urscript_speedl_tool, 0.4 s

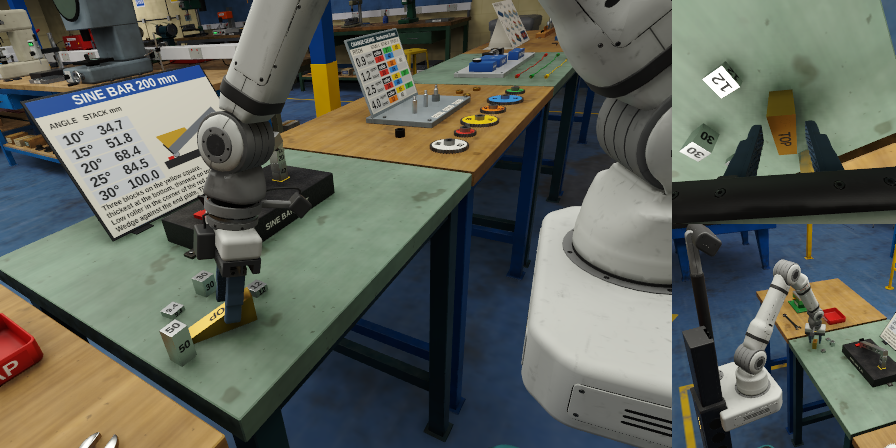R -182 353 461, -23 97 -11, 44 0 -90, 43. Base. Camera 389, -5 47 88, 100 10 0

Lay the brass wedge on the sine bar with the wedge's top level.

speedl(in_tool([-0.003, 0.000, 0.038, 0.00, 0.00, 0.00]), a=5)
rq_move(162)
set_base([0.000, 0.000, 0.000])
